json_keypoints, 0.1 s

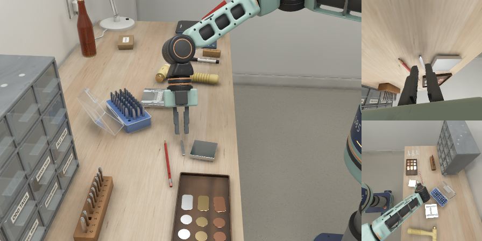R 651 68 23, -9 49 -86, -99 -17 0, 14. Camera 588 807 597, 7 -82 -57, -100 -9 0
{"arm": {"points": [661.2, 8.4, 126.8, 667.5, 70.7, 23.0, 634.0, 65.0, 23.1]}}

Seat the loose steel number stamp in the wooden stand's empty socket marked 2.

{"arm": {"points": [660.2, 18.2, 112.8, 666.0, 79.7, 8.5, 632.6, 73.8, 8.7]}}
